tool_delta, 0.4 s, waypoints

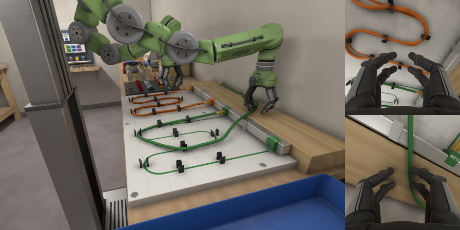R 327 277 674, 0 100 0, -68 0 74, 35, tips 18 -25 146, 18 26 147, -18 26 147, -18 -25 146. L -9 226 875, 0 100 0, 86 0 51, 24, tips 19 20 147, 18 -20 146, -18 -20 147, -18 20 147. Base. Camera 299, -1 40 92, 100 3 0

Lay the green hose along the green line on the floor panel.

R532509478500500497491t500504500i500495500m500494499r500505500 L500500500500500500499t500501500i500500500m500500500r500500500 B500500500
